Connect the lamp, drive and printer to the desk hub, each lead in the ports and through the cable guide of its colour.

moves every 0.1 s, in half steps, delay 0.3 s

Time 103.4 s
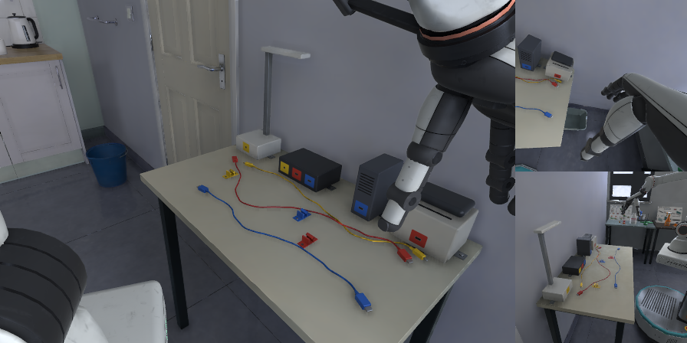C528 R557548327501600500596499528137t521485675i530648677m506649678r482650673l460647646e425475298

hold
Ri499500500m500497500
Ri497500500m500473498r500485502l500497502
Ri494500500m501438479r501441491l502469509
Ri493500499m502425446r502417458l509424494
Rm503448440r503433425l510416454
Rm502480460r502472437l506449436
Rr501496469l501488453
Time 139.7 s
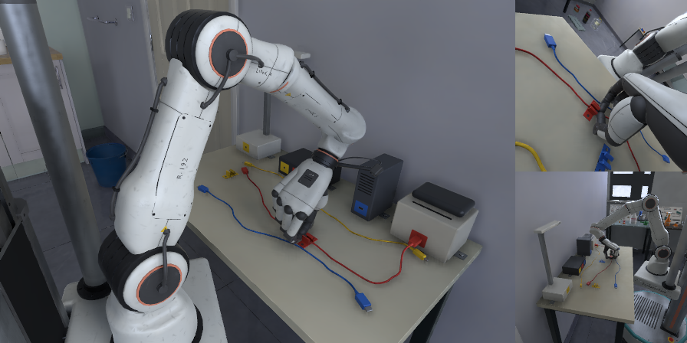C528 R528630409490599509434500425000t525556654i527574656m510564590r485561580l469559573e483516375

hold
Rt500503498i501497497m499500503r500499502l501499502
Rt500494500i499508500m499500506r501495505l501499505
Rt499488501i498514500m499499513r500497511l501498506
Rt500487501i498517501m500499507r500498510l501497509
Rt500490501i498515502m500500504
Rt500493501i498511502m500500503r500500503
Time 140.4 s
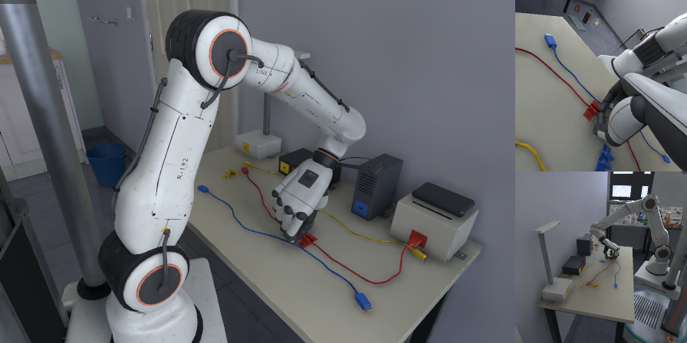C528 R528631409490599509434500425000t525555653i527575655m509563592r486559583l469559575e483516375

Rt500495502i499508502r500500502l501500502
R498500497i499506503m500500503
R496492495m500500502
R497482492500502500500t500505500i499501501m500499502r500500499
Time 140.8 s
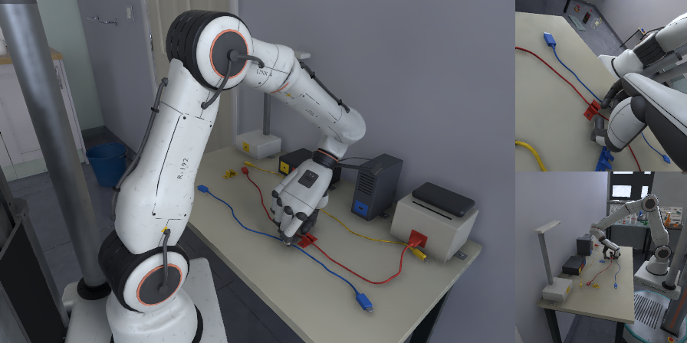C528 R528631409490599509434500425015t524542654i525592655m509562602r486557593l470556584e483516375

R499466483498504497500t500510498i500495498m500499498r500501496l500500497
R507456469494510495500t501512496i502491496m500500495r500500496l501500496
R524464446489520489500t500498500i500498500m500500501r500500501l500500501
R545480424481530485500i500501501l500500502
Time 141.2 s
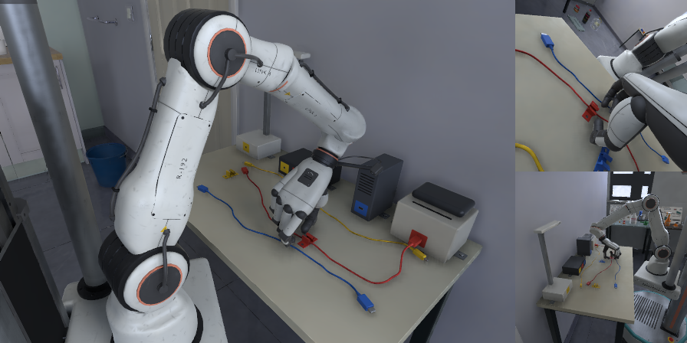C528 R528628408490599509433500425015t525543655i524596657m509562605r486557594l470556585e481515373

R557492410476536483500t500497500i500498500m500500501r500501500l500501500
R560496405474538482500t500498500i500499500m500500501r500500501l501500500
R559498406472536484500
R553498415473534485500l500499501
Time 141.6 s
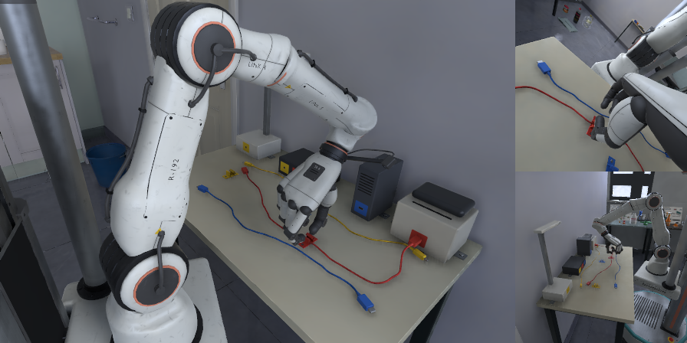C528 R535622395500600500422500438012t525544654i525592656m509561604r486557593l470556584e481513368

R546498429476528488500t500499501
R535496445480520490500
R523498464487514493500
R513498477492508496500
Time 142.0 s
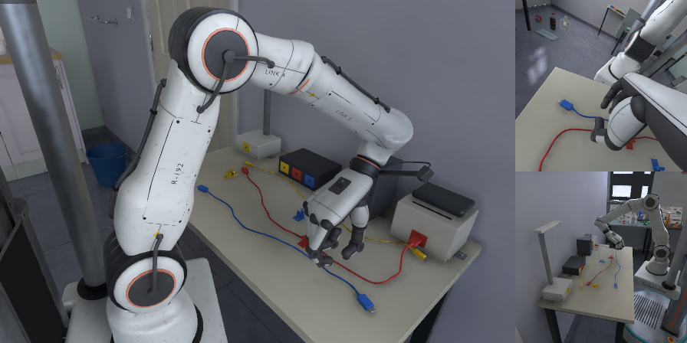C528 R548621375508598480408499461012t525543654i525591656m509561605r486557594l470555584e488515366

R504500489496504498500
R502500496
R500498500
hold
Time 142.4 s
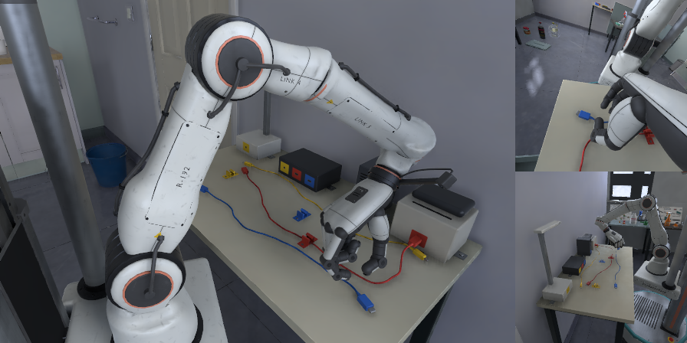C528 R552621367509595471405500470012t525543655i525591656m509561605r486557594l469555584e491517366

hold
hold
R501504492500498500500
R503512485500494500500
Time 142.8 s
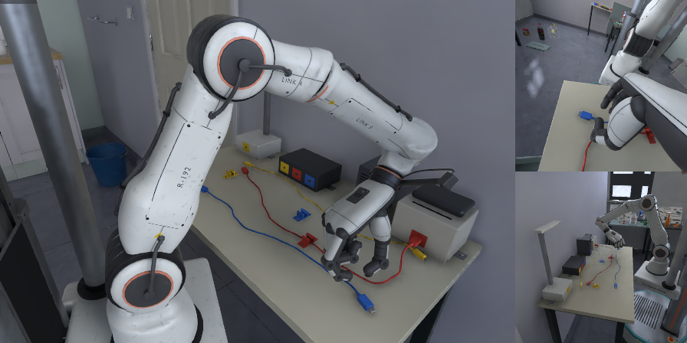C528 R552621367509595471405500470012t525543655i525591656m509561605r486557594l469555584e491517366

R508522474500490500500
R510528467500488500500
R506530475500492500500
R503528488
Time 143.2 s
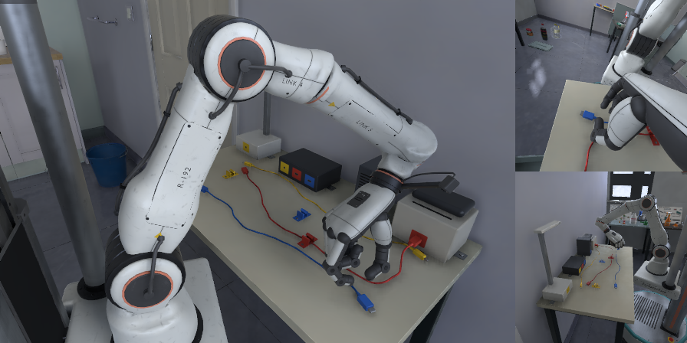C528 R554623364510595471406500466012t525543655i525591656m509561605r486557594l469555584e491517366

R499524496499498498500
R499520498
R497510500
hold
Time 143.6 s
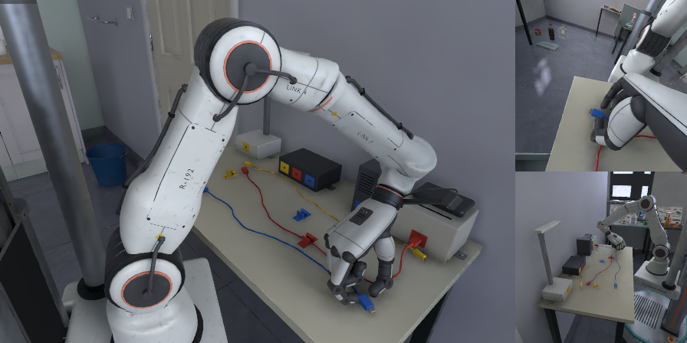C528 R555629361511595471407500463012t525543655i525591656m509561605r486557594l469555584e493518365

Rt499499501
Ri500500501
Rt499502501i500498501
Rt499504501i500496501
Ri500496500
Rt499503500i500495500
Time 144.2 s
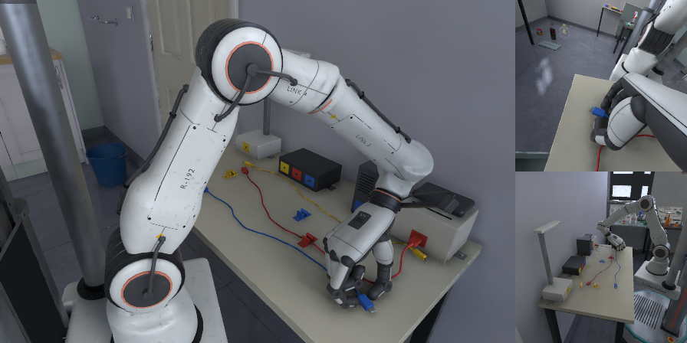C528 R555631361512595471407500462012t525543654i525591656m509561605r486557594l469555584e494518366

Ri500495500
Rt499502500
Rt500498500i500501500
Rt500501499i500498499m500501499r500500499l501500499
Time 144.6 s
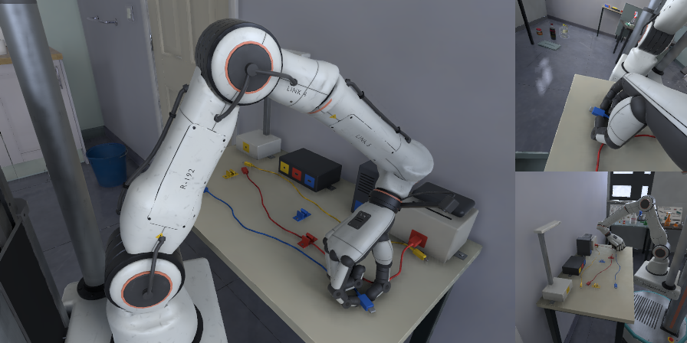C528 R555631361512595471407500462005t525547654i525586656m509561605r486557594l469555584e494518366

Rt500504499i501495498m500500496r500500496l501501497
Rt500506498i501493497m500500495l501501496
Ri501494498m500500495r500500496l501501496
Rt500507498i501494498m500500495r500500496l501501496
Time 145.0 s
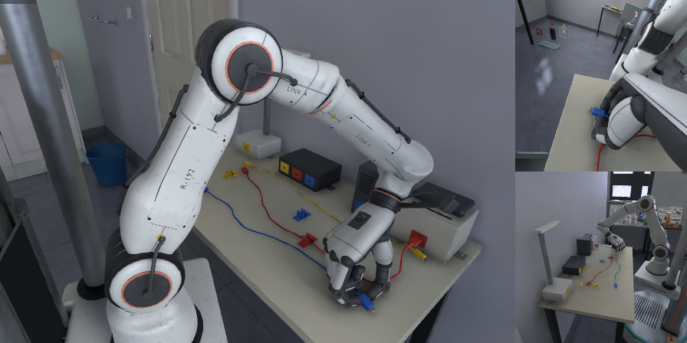C528 R555631361512595471407500462005t525547653i525584656m509562604r486557593l470555584e494518366

Rm500500496r500500496
Ri501494498m500500496r500501496l500501497
Rt500507498m500500496r500501496l500501497
R499500498m500500496r500501496l500501497
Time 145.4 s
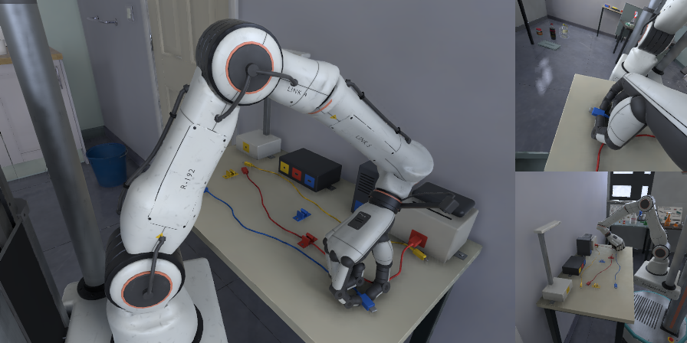C528 R555631361512595471407500462003t525548653i526582655m509562597r486557587l470557578e494518366

R499488498m500501496r499501496l500501497
R498476501501498502500
R498464514500486500500t501506498m500502498r499502498l500501498
R497464528500470500500t501503499i501497498
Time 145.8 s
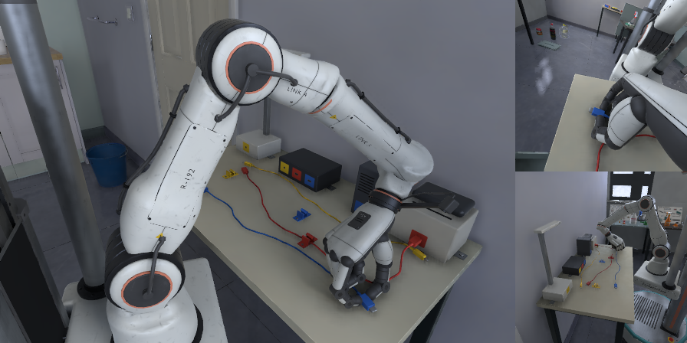C528 R555631361512595471407500462003t525548653i526582656m509562592r486558582l470558574e493518366

R497468545500452500500r500502499
R497478555500440500500t500504499i500496498r500502499
R495484562500434500500t500505499i500495498
R498488562500434500500i501494498
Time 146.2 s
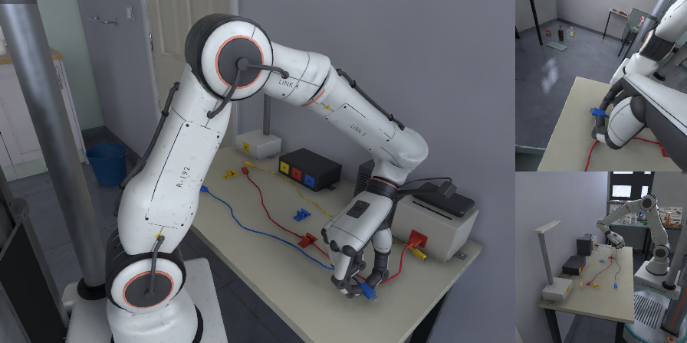C528 R555624366516595474415500448004t525548654i526583656m509564589r486560580l469559572e487515367

R499490564500434500500t501507498i501493497
R498494562500434500500
R498496562502434499500t501507497
R498498562502436499500
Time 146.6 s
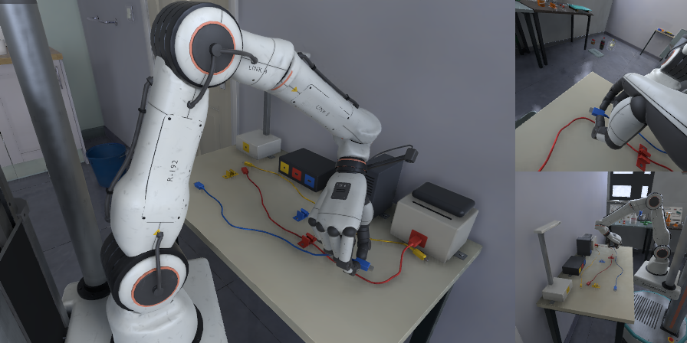C528 R555621380526595484450500413004t525548654i526583656m509564589r486561579l469559572e476512368

R499500564503434500500
R501504563503434500500
R502504562503432500500
R501504560502436499500
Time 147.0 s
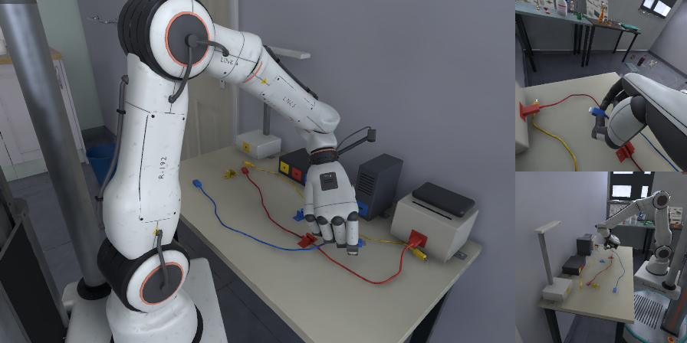C528 R555620395531595498497499400004t525549654i526583656m509564589r486561579l469559572e468510365

R501504553503442500500
R502504544503452500500
R502502529503468500500
R501502517502480499500
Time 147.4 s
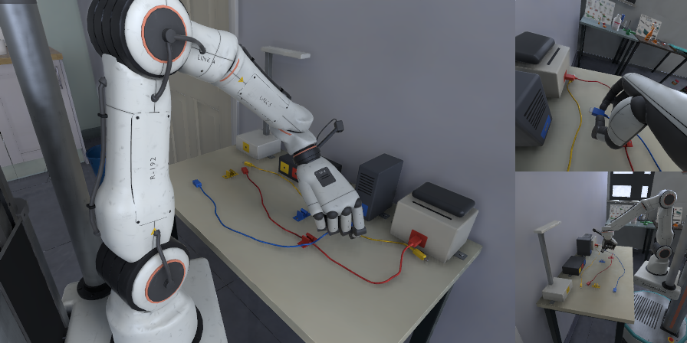C528 R555622410527595513545499411004t525549654i526583656m509564589r486561579l469559572e462508360

Rt501506498i501494497
R500498500t501505498
Rt501502500i501497499
Rm500500501r500500501l500500501
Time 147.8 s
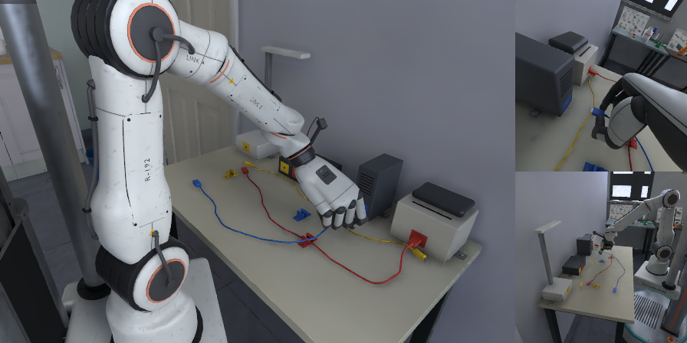C528 R556622416524595519563499422004t525549654i526583656m509564589r486561579l469559572e461508359

Rt500503499
Rm500499501l501499501
hold
hold
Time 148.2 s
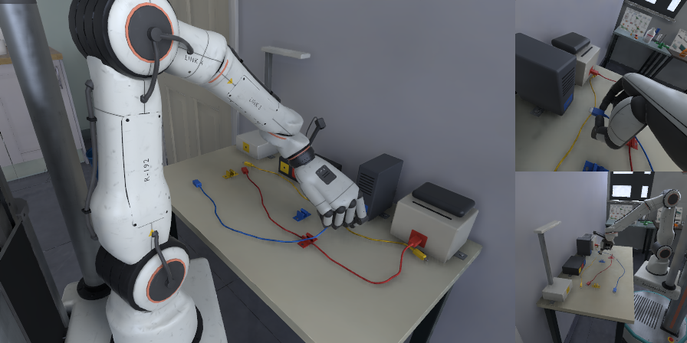C528 R556622416524595519564500423005t525548655i526583657m509564590r486561580l469559572e460508358

R508502504t501505498i501495498m500500501r500500501l501500501
R517504512t501507497i501493497m500501500r499500500
R531506524m500501499r499500499l500501500
R541508534t501508497l500501499
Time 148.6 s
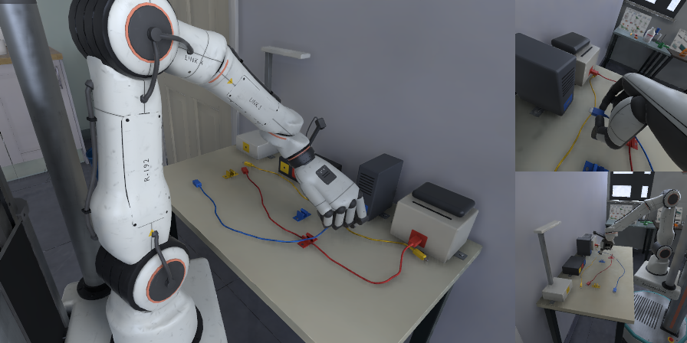C528 R556622416524595519564500423004t525548654i526583657m509563590r486561581l469559573e461508359

R539508530i501493497m500500499r500501498
R530504522t501509497i501491496
R518498514t501511496i501490495
R512498509t501510496m500500499
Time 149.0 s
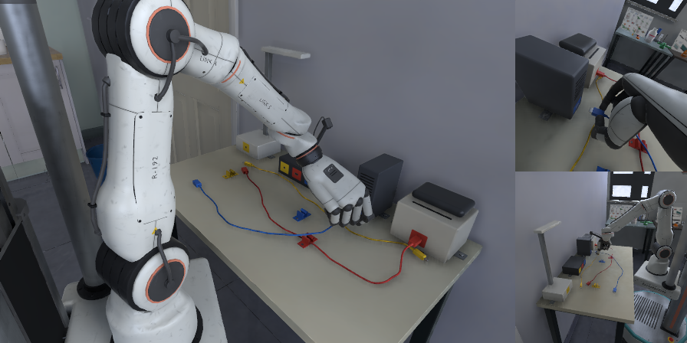C528 R562624421524595519564500423004t525548654i526583657m509564590r485561580l469559573e466509364

R508498507t501507497i501493496l500500499
R505498504
R504498502t501508497i501492496
Rt502510497i502490496l501500500
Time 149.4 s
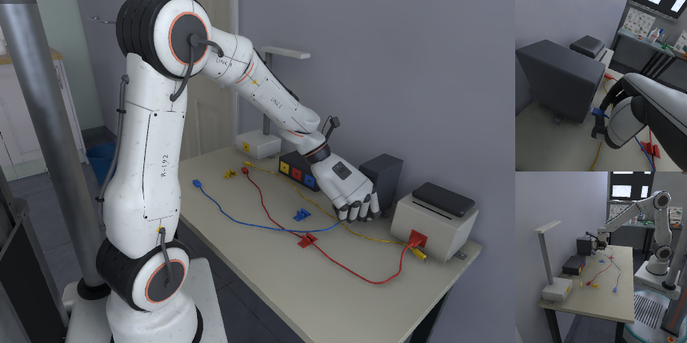C528 R567625425524595519563500423003t525549654i525583657m509564589r486561580l469560572e470511369

Rt502511496i502489495
Rt502513495i502487494
Rt503515493i503485492
Rt503516493i503484492
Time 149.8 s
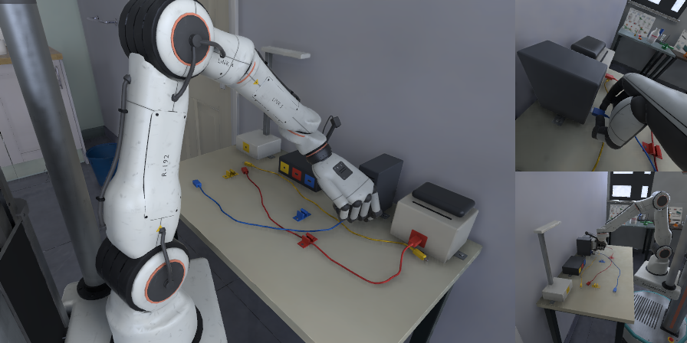C528 R567625426524595519563500423003t524549654i526583657m509564589r486561579l468560572e470511369

hold
R502498503500502500500
hold
R504498505
R505498506500502500500
R508500507
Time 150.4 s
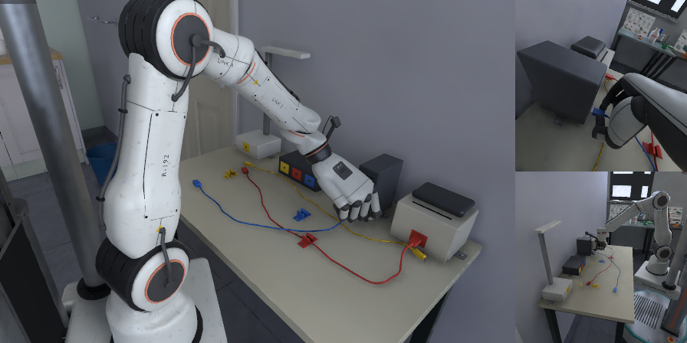C528 R567625426524595519563500422003t524549654i525583657m509564589r486561579l469560572e470511370

R508500507
R509498508500502500500
R509498508
R509500511
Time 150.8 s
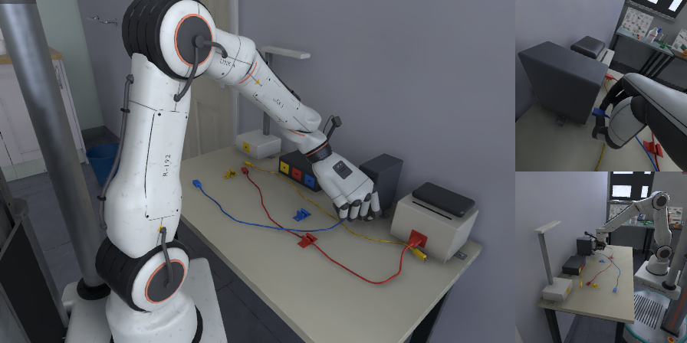C528 R568625426525595519562500421003t523549654i525583657m509564589r486561579l469560572e471511371

R509498511502500499500
hold
hold
R501500502t504512495i502488493
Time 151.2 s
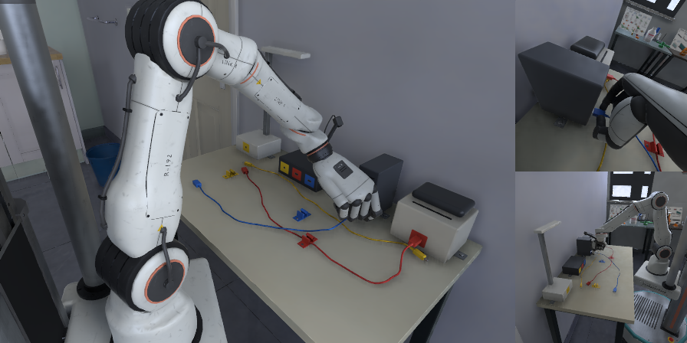C528 R569625427525595519561500421003t523549654i525583657m509564589r486561579l469560572e472512372

R499500498t501504498i501496498
Rt500499500i500501500
R500500500498500501500t499499500
Rt500498500i500502500
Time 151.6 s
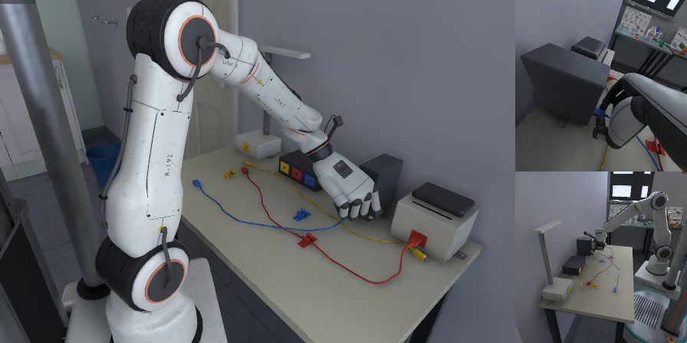C528 R569625427526595519560500420003t524549654i525583657m509564589r486561579l469560572e472512371

Rt500498500i500502500
R499498498t500495501i499506500m500499503r500499502l500499502
Rt501496501m500499508l501496504
Rt501498500i500503499m500499508r500497508l500498506
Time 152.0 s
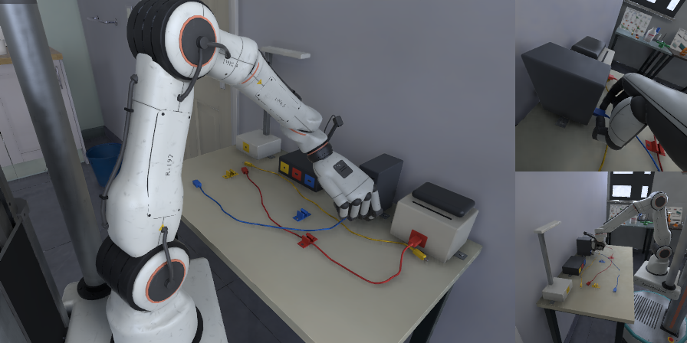C528 R569625427525595518561499420006t523547654i525585657m509564589r486561579l469560572e472512372

Ri500501500m500500509r500498505l502497505
Rm500500508r500496506l501499507
R500496497m500499507r500497505
R498486497m499500503l500501504
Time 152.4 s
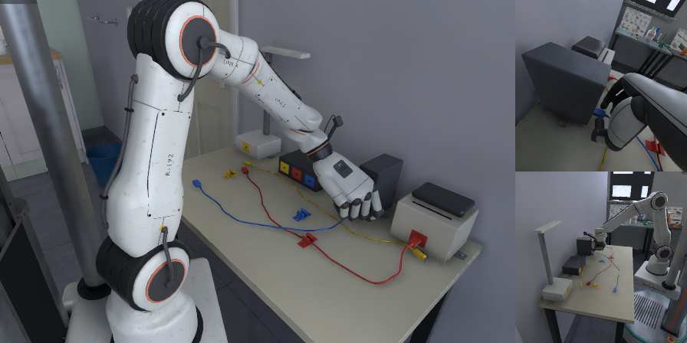C528 R569625427525595518561499420012t524543655i525590657m509563596r486559583l469557576e472512372

R493474498500498500500m499500502r500500503l501500503
R476466501500492500500m500500501r500501502
R453468508501482502500r500501502
R423480522501468502500r500501502
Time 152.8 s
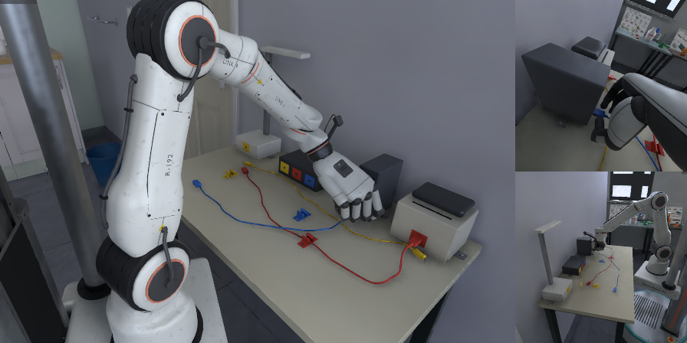C528 R568624427525595518561499420012t524543654i525591657m509562604r486555591l469556583e471512371

R401494532500458500500r500501501
R384502537500452500500t500499500
R380502538501450502500
R378502539501450502500
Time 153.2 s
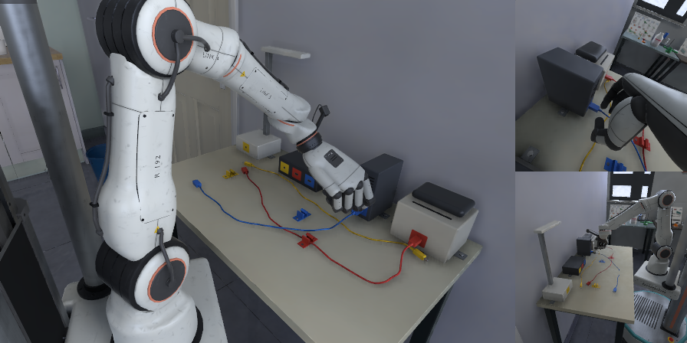C528 R558618430522595522571500429012t524543654i525591657m509562605r486556593l470555585e464509363

R378504539500448503500
R380504541501448504500
R380504541501448504500
R381504539501448504500
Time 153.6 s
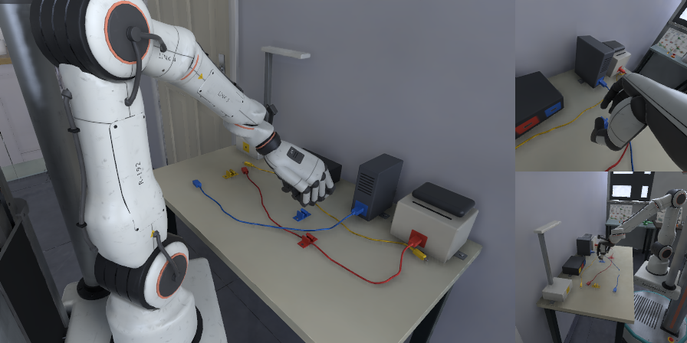C528 R529618440513595528593498463013t524543654i525591657m509562605r486557594l470555585e453508346

R378504542501446504500
R379502543501446504500
R379502543501448504500
R382504541499450506500
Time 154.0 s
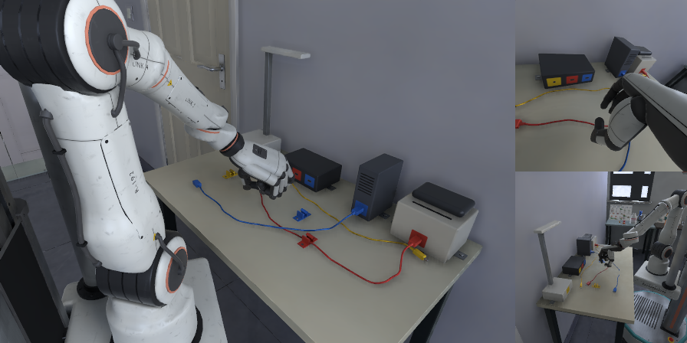C528 R503619449502595530600498501013t524542654i525591657m509562605r486557594l470555585e453509336

R391504539499452506500
R407502534501458504500
R425502528501466504500
R449500519501476504500
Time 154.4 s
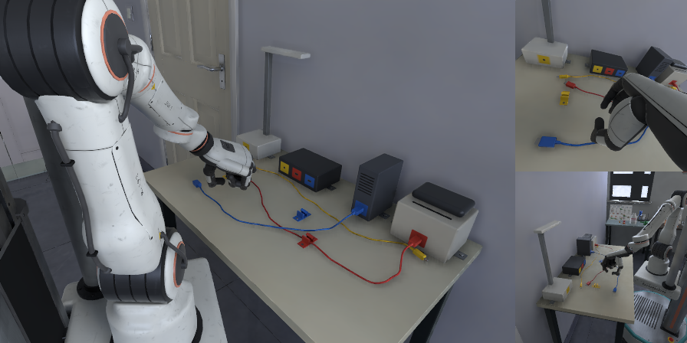C528 R476620458490596528593499537013t524542654i525591657m509562605r486557594l470555585e455509335

R470500511501486504500
R487500505
R497500500501498502500
R502498499
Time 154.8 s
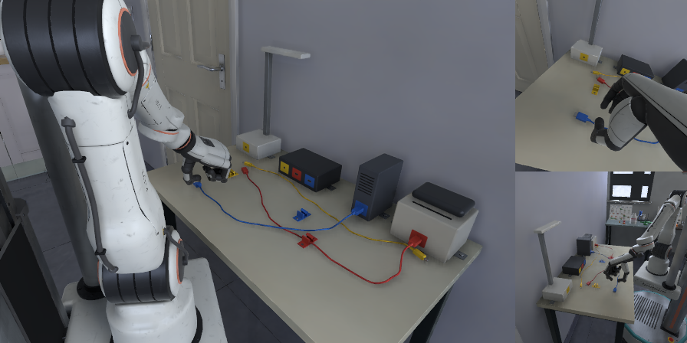C528 R463621463484596525584499555013t524542654i525591657m509562605r486557594l470555585e456509336

hold
hold
hold
R495504504
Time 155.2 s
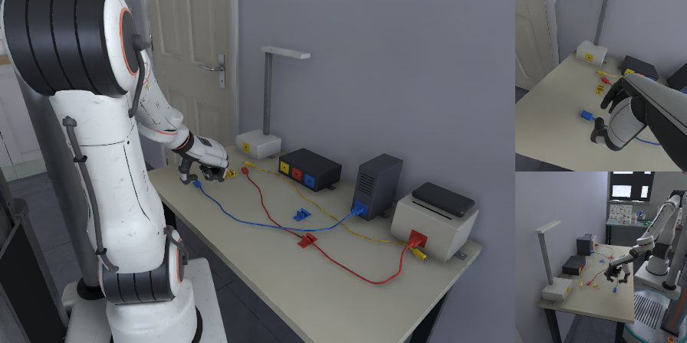C528 R461621464483595525582500557013t524542654i525591657m509562605r486557594l470555585e456509336

R491512512
R486522521500502500500
R481530525500504500500
R486530518
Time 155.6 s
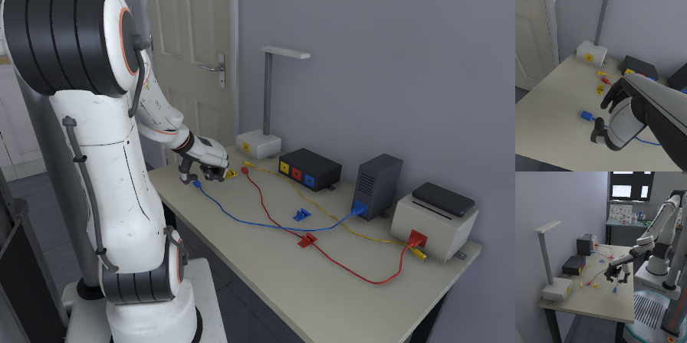C528 R460621465483595525582500557013t524542654i525591657m509562605r486557594l470555585e456509339

R493528508
R500522500
R500518497
hold
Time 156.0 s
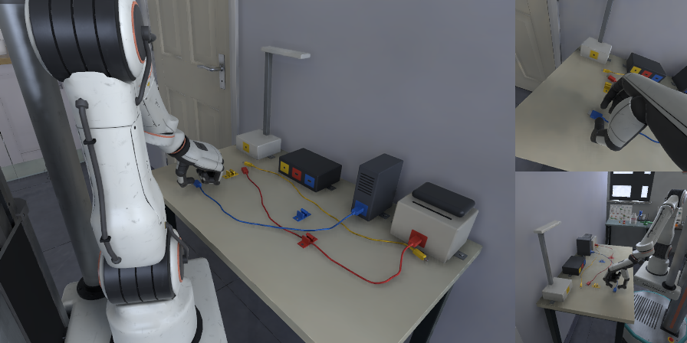C528 R457628470483595525583500556013t524542654i525591657m509562605r486557594l470555585e455508349

R500504497
hold
Rt501500501
Rt500502501i500498501
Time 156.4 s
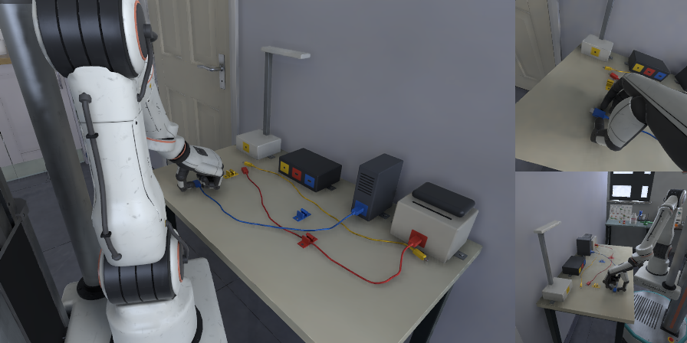C528 R457630470483595525583500556013t524543654i525591656m509562605r486557594l470555585e455508350

Rt500505501i500495501
Ri500495500
Ri501495500
Rt500502500i501495500
hold
Rt500499500i500499500
